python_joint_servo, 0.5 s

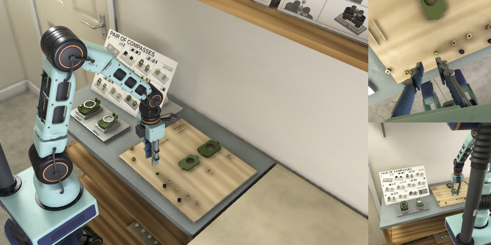R joints 14 11 7 131 -1 38 3, 373 -47 92, 0 1 -100, -18 -98 -1, 34. Torso joints 352. Base. Camera -271 -859 1147, 53 54 -65, 72 -69 2
arm.servo_j([0.253, 0.191, 0.116, 2.279, -0.017, 0.672, 0.051])
arm.gripper.move(0.034)
torso.move(0.352)
base.move(0.000, 0.000, 0.000)

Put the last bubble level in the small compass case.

arm.servo_j([0.284, 0.270, 0.087, 2.285, -0.041, 0.587, 0.010])
